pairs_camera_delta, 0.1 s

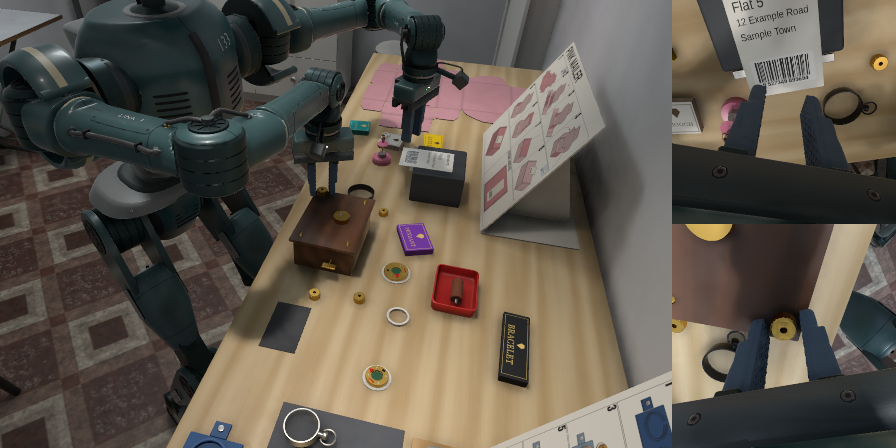R -27 -71 972, -2 78 63, -99 8 -13, 27. L 161 -195 1050, -2 78 63, -61 49 -63, 30. Base. Camera 646, 2 -77 -63

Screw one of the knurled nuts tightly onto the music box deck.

R: position x=+1 y=+1 z=-1 rotation rx=+0.5 ry=-23.6 rz=-19.3 | L: position x=+0 y=+0 z=+0 | base forward=+0 left=+0 turn_left=+0.0
